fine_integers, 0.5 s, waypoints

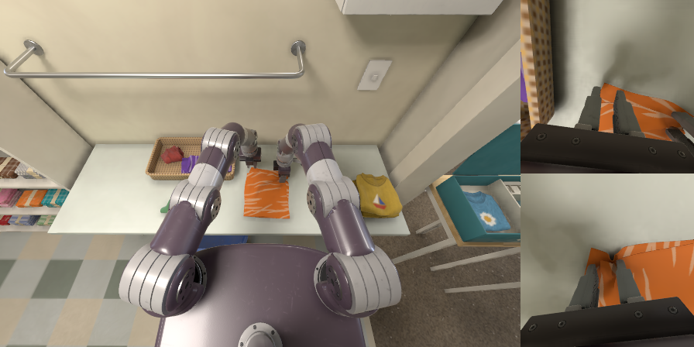R 541 -104 15, -1 -1 -100, -100 -1 1, 29. L 594 41 41, 11 -4 -99, -6 -100 3, 22. Base. Head 0 57. Camera 14 0 875, 54 0 -84, 0 -100 0
54091,-10357,1532,22224,-22028,-53,2899,59400,4094,4101,31011,-977,1715,2200,0,0,0,17,10014

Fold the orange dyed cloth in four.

54331,-10358,2233,22202,-22110,-2,2888,59407,4108,4089,31011,-973,1716,2200,5,-4,0,13,10012
